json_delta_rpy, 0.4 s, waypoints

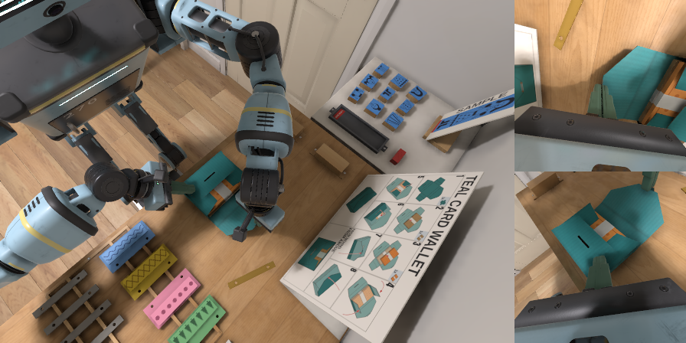R 448 10 827, 37 62 -69, 86 -51 1, 0. L 643 80 829, 11 0 -99, -99 -1 -11, 0. Base. Camera 716 -83 1510, -23 35 -91, 72 68 8

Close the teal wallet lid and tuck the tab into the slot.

{"right": {"position": {"x": -1.1, "y": -0.9, "z": -10.5}, "rotation": {"roll": -1.1, "pitch": 1.0, "yaw": 0.1}}, "left": {"position": {"x": 3.9, "y": 0.4, "z": -32.0}, "rotation": {"roll": 0.2, "pitch": -1.4, "yaw": 0.0}}}
